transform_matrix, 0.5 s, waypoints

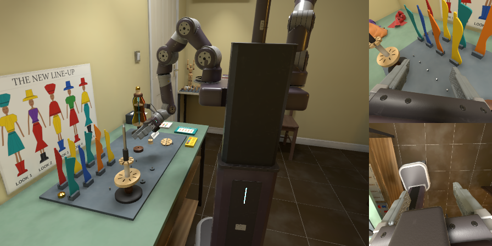R 304 -279 350, 0 0 -100, 0 -100 0, 94. L -22 515 169, -66 59 -47, 75 54 -38, 85. Base. Camera -1003 197 621, 93 8 -35, 10 -99 2
right matrix: 1.000 0.000 -0.001 0.304 0.000 -1.000 0.000 -0.279 -0.001 0.000 -1.000 0.350; gripper: 0.094
left matrix: -0.034 0.750 -0.660 -0.022 0.603 0.542 0.585 0.515 0.797 -0.378 -0.470 0.169; gripper: 0.085
base: 0.000 0.000 0.000

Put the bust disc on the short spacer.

left matrix: 0.285 0.928 -0.241 0.062 0.601 0.023 0.799 0.501 0.747 -0.372 -0.551 0.139
